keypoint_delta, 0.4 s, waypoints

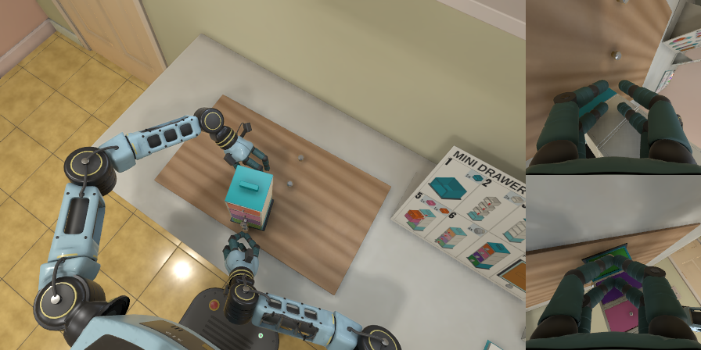R -63 936 166, -5 68 73, -89 -37 28, 0, tips 18 -6 131, 19 7 131, -19 8 131, -19 -4 131. L -13 913 364, 61 69 -39, 68 -71 -20, 12, tips 19 14 131, 19 -14 131, -19 -15 131, -19 14 131. Base. Camera 1855, 0 93 36, 100 0 0

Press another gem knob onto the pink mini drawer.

R548513490521524480475476520t500479500i500520500m500517500r500480500 L500460497503497500496503502t500500500i500500500m500501499r500501500 B500500500
